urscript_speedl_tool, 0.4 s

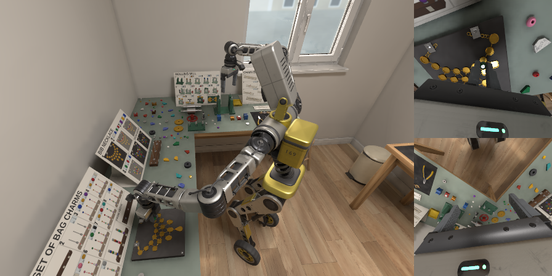R 123 462 1048, 0 100 0, -61 0 -79, 110. L -252 827 448, 0 100 0, 42 0 91, 14. Base. Camera 877, -1 63 78, 100 1 0

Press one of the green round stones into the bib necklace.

speedl(in_tool([0.000, 0.000, 0.000, 0.00, 0.00, 0.00]), a=5) # right
rq_move(0) # right
speedl(in_tool([0.007, 0.000, 0.005, 0.00, 0.01, 0.02]), a=5) # left
rq_move(255) # left
set_base([0.000, 0.000, 0.000])
